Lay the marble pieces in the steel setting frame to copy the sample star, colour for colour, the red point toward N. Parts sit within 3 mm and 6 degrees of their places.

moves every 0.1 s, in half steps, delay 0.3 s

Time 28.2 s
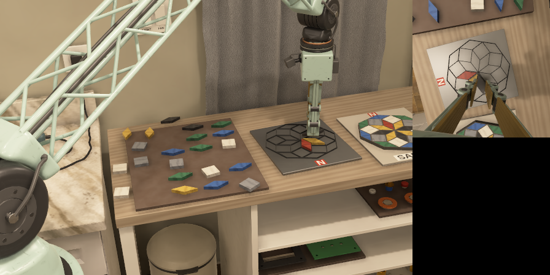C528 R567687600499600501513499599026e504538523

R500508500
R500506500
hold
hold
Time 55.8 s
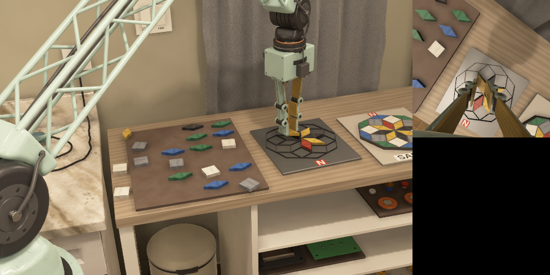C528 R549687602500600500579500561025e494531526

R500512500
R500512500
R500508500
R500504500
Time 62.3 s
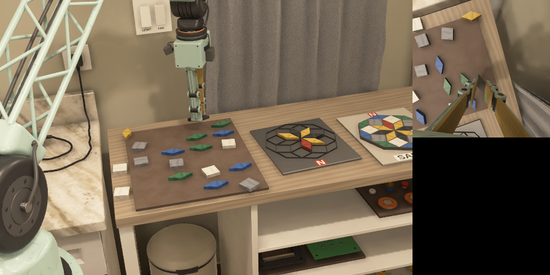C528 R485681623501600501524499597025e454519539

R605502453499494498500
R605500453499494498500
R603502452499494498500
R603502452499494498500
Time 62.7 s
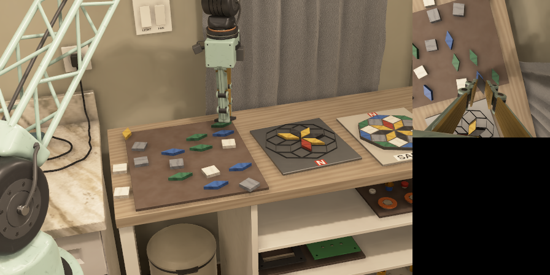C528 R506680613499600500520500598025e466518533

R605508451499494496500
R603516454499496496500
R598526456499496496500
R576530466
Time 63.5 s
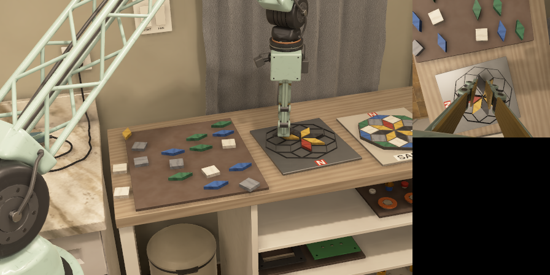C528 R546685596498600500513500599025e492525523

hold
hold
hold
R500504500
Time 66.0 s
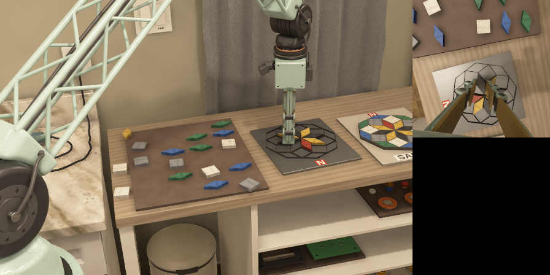C528 R548690595499600500513500599031e495528523

R447456511500506500500
R418468519498512501500
R399484525498518501500
R393494526498524501500
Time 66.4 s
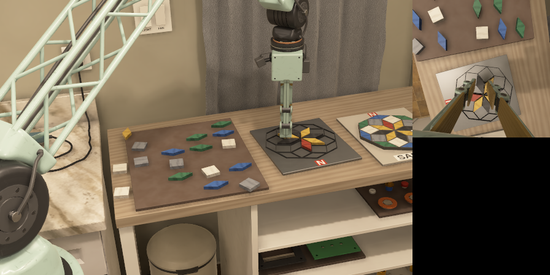C528 R545683596500600501514499599037e492524522

R388498524498528501500
R387500526499530502500
R387500528501532502500
R389500526501532502500
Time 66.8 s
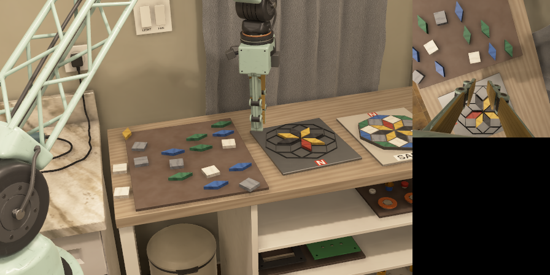C528 R524680600501600500529499596037e480517524

R389500526499530502500
R389498526499530502500
R389500527499530504500
R389500527501530504500
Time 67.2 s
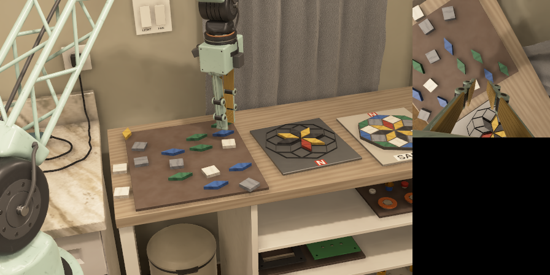C528 R500680605501600501550499587037e466512528

R389500527501530504500
R389502526501532502500
R389500526499532502500
R389500526499530502500
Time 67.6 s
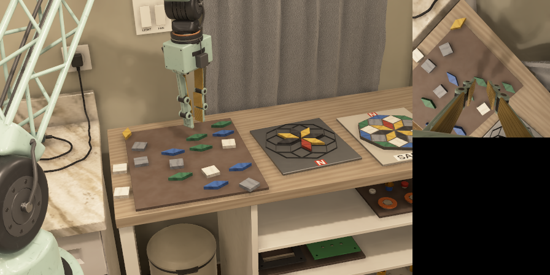C528 R477680610501600500568499573037e452510532

R389502526501528504500
R389508526501528504500
R391516527501524504500
R397524525501518502500
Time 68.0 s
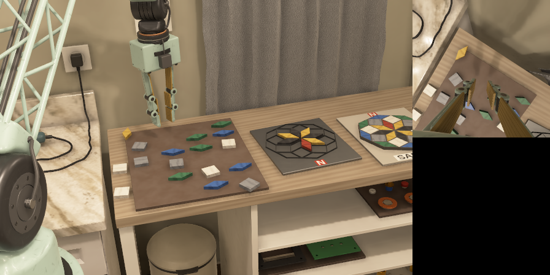C528 R454680615501600500583499556037e438509536

R418528519501512502500
R445526512501508502500
R474518505
R490510503
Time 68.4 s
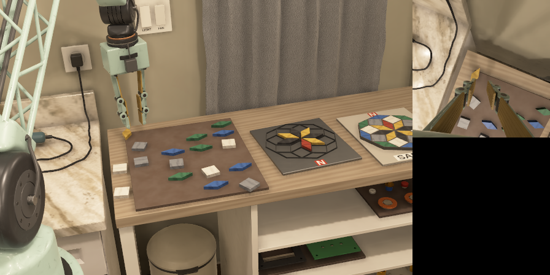C528 R431683620501600500591499541037e424512540

hold
hold
hold
hold
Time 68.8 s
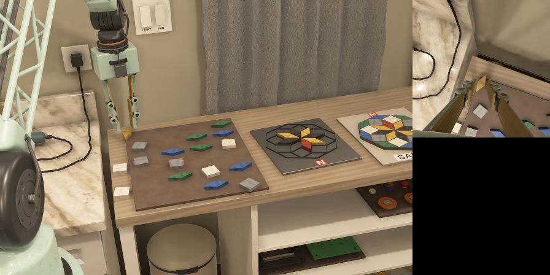C528 R426687621501600500592499539037e419515542

hold
R500506500
R500512500
R500516500
R500514500
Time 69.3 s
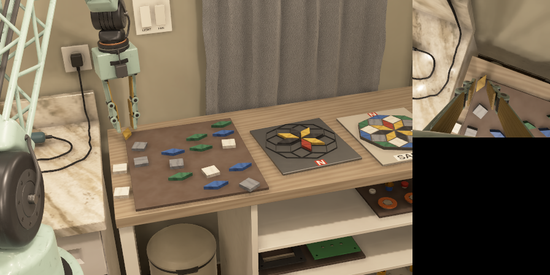C528 R426687621500600500592500539037e420514542

R500510500
R500508500
hold
hold
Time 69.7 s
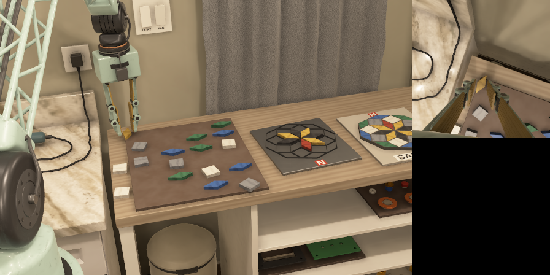C528 R426689621500600500592500539037e420516544

R499500498500500500486
hold
R500500500
hold
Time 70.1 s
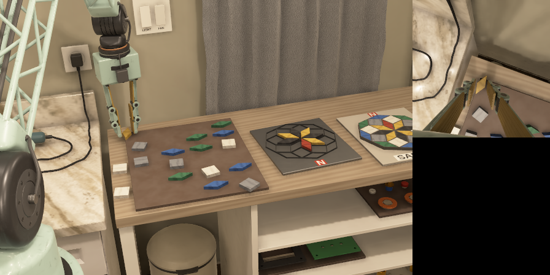C528 R426691621500600500592500539037e420517544

R500500500500500500495
hold
hold
R500494500
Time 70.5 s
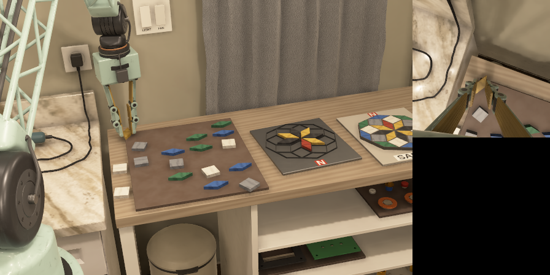C528 R426691621500600500592500539026e420517544

R502484499
R506466498
R515454496
R540454488500504500500
R566466483501506502500
R589480477499508502500
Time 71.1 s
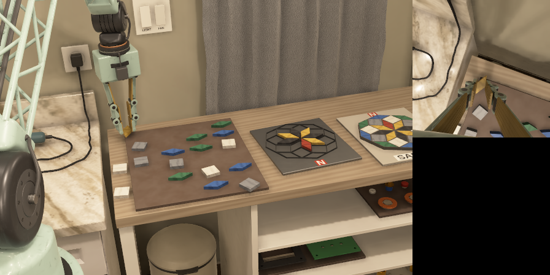C528 R426688621500600500592500539026e420514542

R602492473498510501500
R608500471498514499500
R612500468499514498500
R612500468499514498500
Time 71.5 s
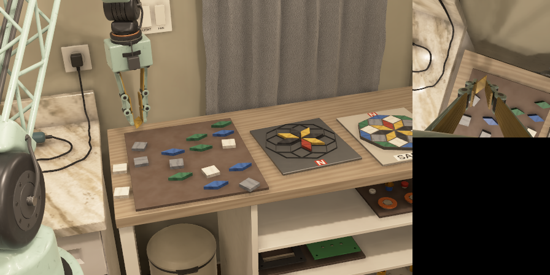C528 R439680618500600501593500536026e428509537

R612500468499516498500
R610500471499516496500
R610500471499514496500
R610500471499514496500
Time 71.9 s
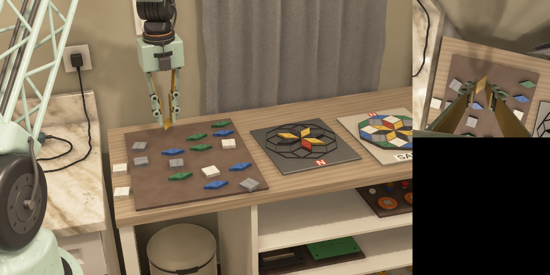C528 R462680612499600501596501527026e443508534

R612500470499516498500
R610500471499516498500
R610502471499514498500
R610502471499514496500
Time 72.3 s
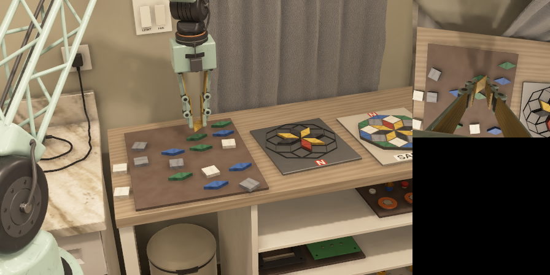C528 R485680606499600500599501516026e456509530

R612500470499514496500
R610498471501514496500
R610500469501514498500
R612506468499514498500
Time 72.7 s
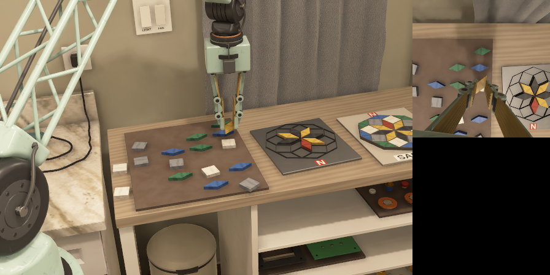C528 R508680600499600500600501505026e471512526

R610510471499514498500
R601518473499512496500
R591524476501510496500
R568530483
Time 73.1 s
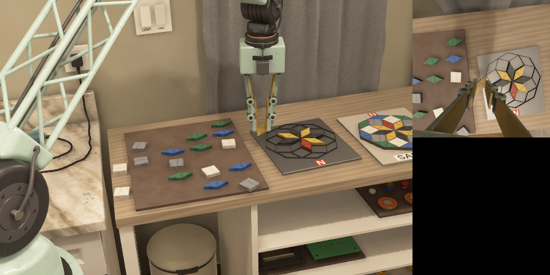C528 R532680594498600500600502495026e484516521

R542528488501502496500
R517520495501502496500
R504510499
hold
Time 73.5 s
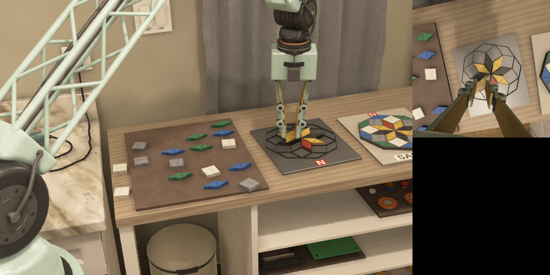C528 R551684589498600500599502488026e496524519

hold
hold
R500504500
R500508500
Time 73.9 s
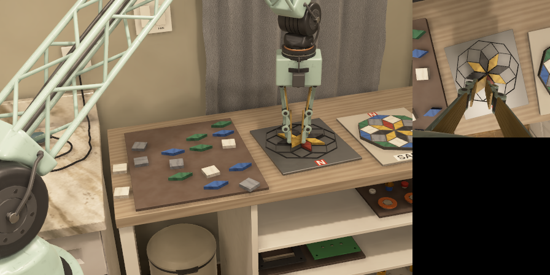C528 R553687589500600500599500487026e497525519

R500512500
R498510501
R500508500
R500504500
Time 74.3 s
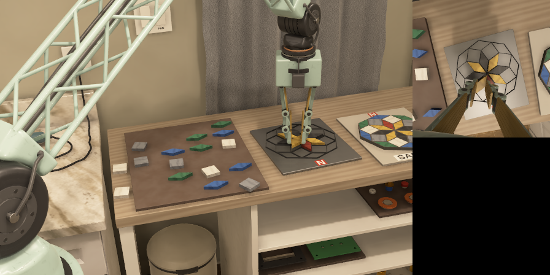C528 R553688589500600500599500487026e497526519

R500502500
hold
hold
R500500500500500500510
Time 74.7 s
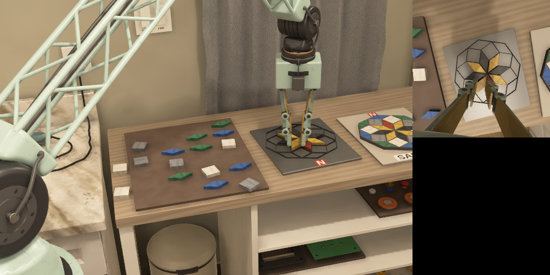C528 R553690589500600500599500487026e498527520

R500500500500500500505
hold
hold
hold
hold
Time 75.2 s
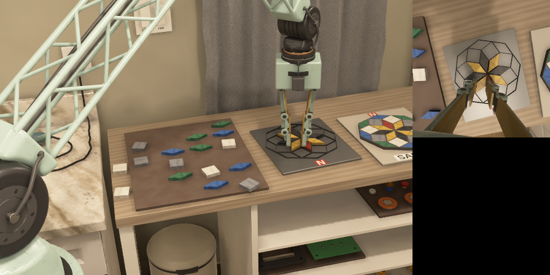C528 R553690589500600500599500487030e498527520

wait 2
R500494500
R500484500500500500518
R494468493500502500500
R487458485500504500500
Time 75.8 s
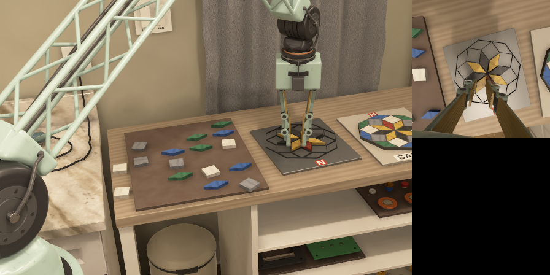C528 R553690589500600500599500487031e498527520

R471456465500512500500
R455466444500520500500
R441482425498528501500
R432492415499534502500
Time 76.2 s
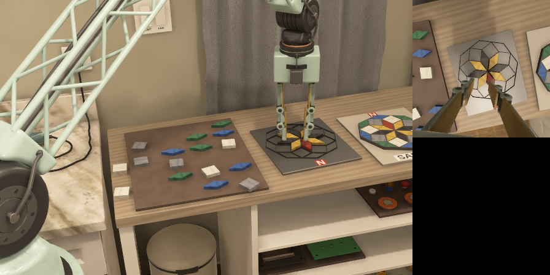C528 R551683587500600501599500485049e496522518

R429500410499538502500
R428500408497540503500
R429502410497540503500
R429508412497540503500
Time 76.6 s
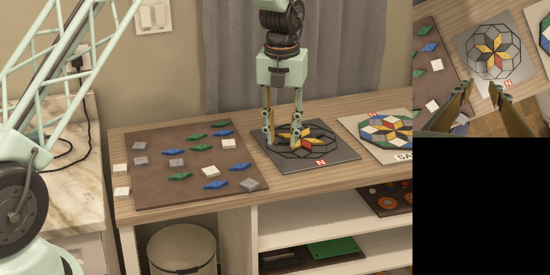C528 R539680571501600502593499464049e490508510

R432514415497536503500
R438524422495530505500
R454528442495520505500
R470526461497512503500
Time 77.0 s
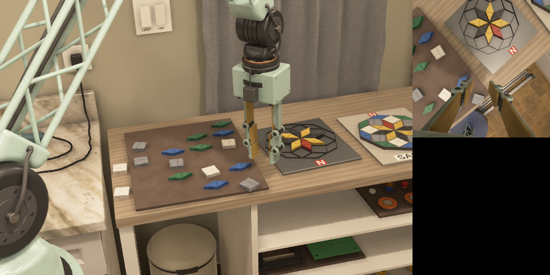C528 R524681552502600502579500438049e484497502

R484520482497506503500
R494510493
hold
hold
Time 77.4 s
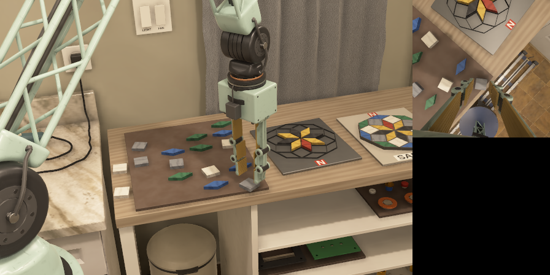C528 R516686541501600501570500428049e482495500

hold
R500506500
R502512499
R502516499
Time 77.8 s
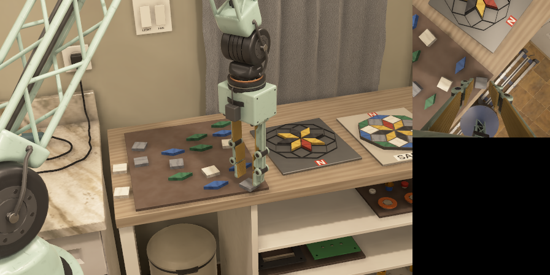C528 R516686540500600500569500428049e483495500

R500514500
R500510500
R500508500
hold
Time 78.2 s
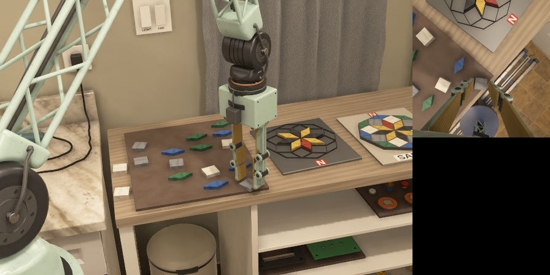C528 R516689540500600500569500428049e484497501

hold
R500500500500500500486
hold
hold
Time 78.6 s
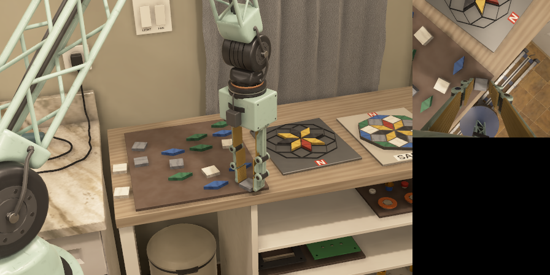C528 R516690540500600500569500428049e485498502

hold
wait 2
R500494500500500500495
R501484502
R509468508500498500500
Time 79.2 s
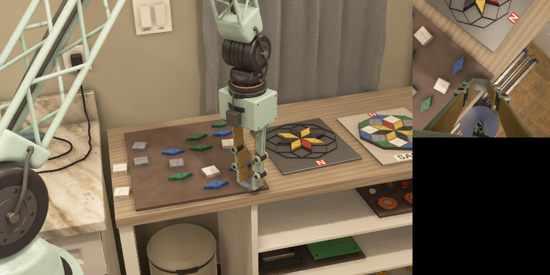C528 R516690540500600500570500428038e485498502

R524456518500494500500
R548456538498488501500
R572466554498480501500
R586484567500472500500
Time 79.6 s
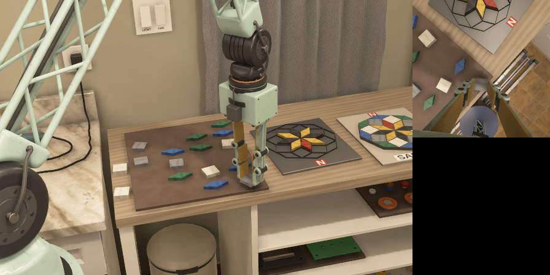C528 R517686541500600500570500429038e483496501

R591494570502466499500
R592500574503462497500
R593502571503460497500
R593506571503460495500
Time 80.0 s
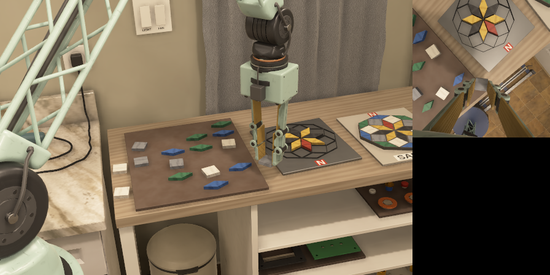C528 R532679553499600499581500441038e486498501

R591510570503462497500
R591520572505464495500
R588526568505470495500
R573532558505478495500
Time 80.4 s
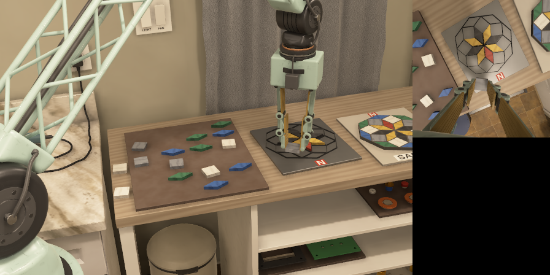C528 R548679566498600498593501463038e495510507

R551530541505486495500
R529520523
R510512507
hold
